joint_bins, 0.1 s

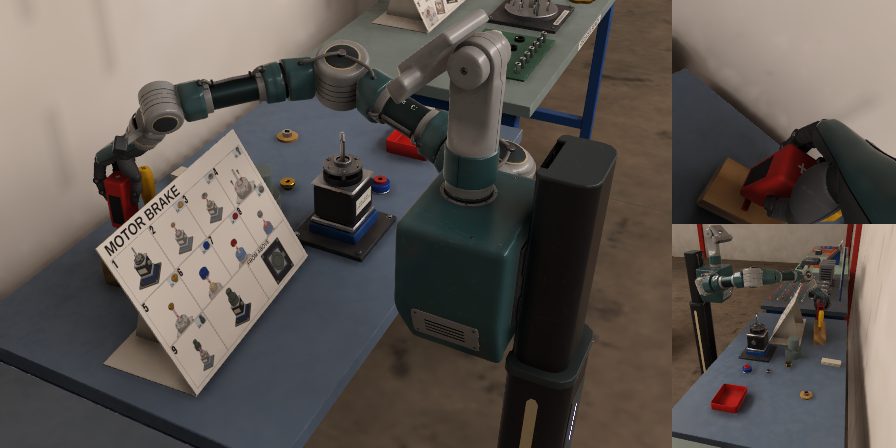R joints 105 15 -107 64 82 -57 49, 730 1 943, 1 1 -100, 99 10 1, 36, tips 15 21 124, 24 71 125, 6 72 125, -10 40 65, -21 39 58. Torso joints 579. Base. Camera -279 973 1803, 40 -71 -57, -88 -48 -2

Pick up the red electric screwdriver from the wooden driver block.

128 128 128 128 128 128 128 53 129 131 125 128 125 127 128 126 127 128 128 127 128 128 127 128 128 128 128
